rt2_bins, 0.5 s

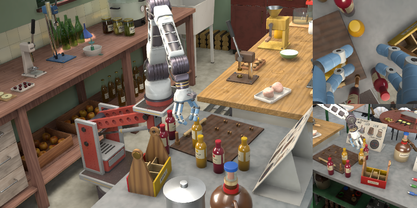R 695 -395 224, 19 -15 -97, -45 -89 5, 37, tips 18 -26 147, 18 27 147, -18 27 146, -18 -27 146. Base. Camera 1475 -1805 1110, -50 75 -44, 85 52 -8

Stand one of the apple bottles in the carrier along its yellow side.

0 126 203 120 128 111 92 180 128 128 128 128 128 128 128 128 128 128 128 128 128 128 128
